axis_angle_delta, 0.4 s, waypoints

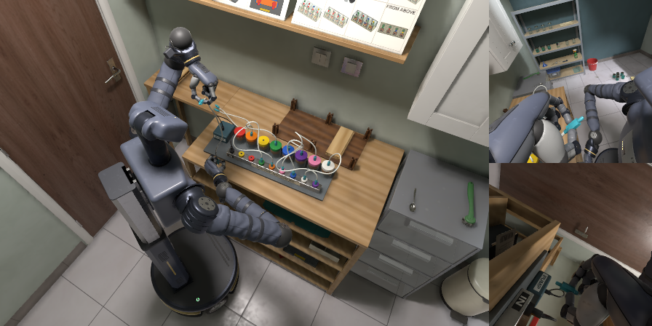R 323 116 963, 78 60 -20, -61 79 0, 1, tips 18 34 105, 19 57 106, 6 44 72, -10 41 64, -21 40 58. L 263 42 1415, -35 -23 -91, -55 84 0, 2, tips 19 -34 107, 20 -57 107, 7 -45 63, -10 -44 56, -22 -42 51. Base. Camera -60 -730 2204, 31 49 -81, 83 -56 -3

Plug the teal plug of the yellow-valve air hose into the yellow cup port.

right position: 4.4 -2.6 -0.1; rotation: 0.05 -0.10 -0.99 14.8; gripper: 0.0; thumb: 0.2 1.7 -0.8; index: 0.3 -1.6 -0.8; middle: 0.0 0.0 -0.5; ring: 0.0 0.0 -0.4; little: 0.0 0.0 -0.4
left position: 2.9 0.0 -2.7; rotation: 0.54 -0.84 0.06 8.9; gripper: 0.0; thumb: 0.2 -0.9 -0.4; index: 0.0 0.8 -0.5; middle: 0.0 0.0 -0.1; ring: 0.0 0.0 0.0; little: 0.0 0.0 0.0
base: 0.0 0.0 0.0
